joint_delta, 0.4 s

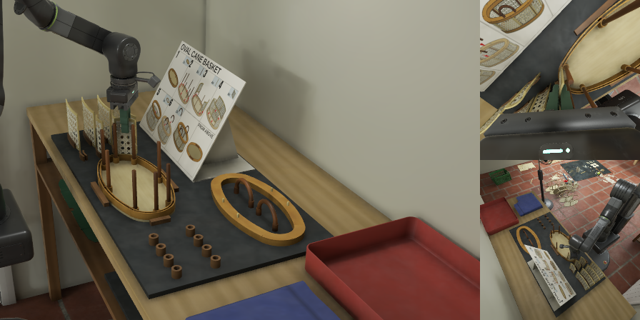R joints -16 24 96 0 60 53, 481 55 117, 0 0 -100, -59 -81 0, 3. Torso joints 372. Base. Camera -58 -1510 824, 45 78 -44, 87 -49 4

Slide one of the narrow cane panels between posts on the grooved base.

R500509507500483500497 B500500500
